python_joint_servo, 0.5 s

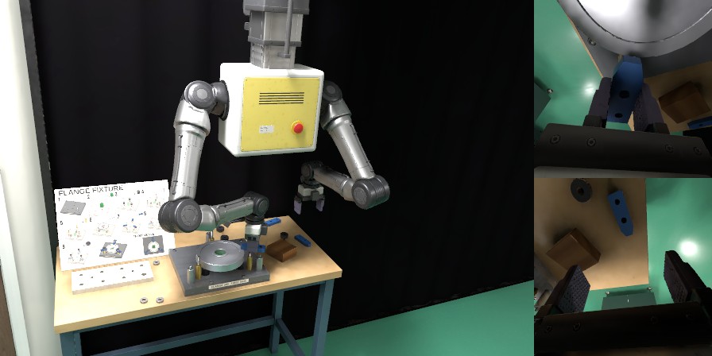R joints -46 12 0 136 9 -90 9, 120 -270 163, 0 0 -100, 0 -100 0, 94. L joints -35 21 -64 119 -22 -86 125, -31 40 118, -1 -1 -100, 86 -50 0, 30. Torso joints 620. Base. Camera -1325 610 945, 84 -40 -37, -40 -91 7
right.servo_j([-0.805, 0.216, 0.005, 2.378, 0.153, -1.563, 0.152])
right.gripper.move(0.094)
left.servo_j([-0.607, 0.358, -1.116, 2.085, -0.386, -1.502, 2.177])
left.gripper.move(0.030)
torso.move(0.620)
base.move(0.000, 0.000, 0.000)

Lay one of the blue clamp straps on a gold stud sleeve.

left.servo_j([-0.598, 0.353, -1.102, 2.029, -0.374, -1.452, 2.183])
left.gripper.move(0.000)
